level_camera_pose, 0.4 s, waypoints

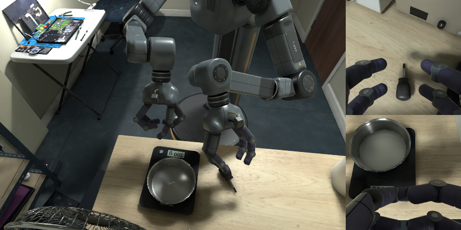R -64 599 418, -7 84 -54, -99 0 13, 0, tips 0 0 176, 22 14 130, -22 13 130, -22 -14 130. L 157 599 317, 23 78 -59, -93 1 -36, 51, tips 22 35 176, 22 -35 176, -22 -35 176, -22 35 176. Camera 1586, -3 77 64, 100 3 0
R484650355493584446401500513000t500500500i500500500m500500500r500500500 L539650329523578441407501464051t500500500i500500500m500500500r500500500

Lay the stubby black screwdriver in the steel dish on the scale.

R484650354t500499501 L540668326522578441407500464052i500499500r500501500
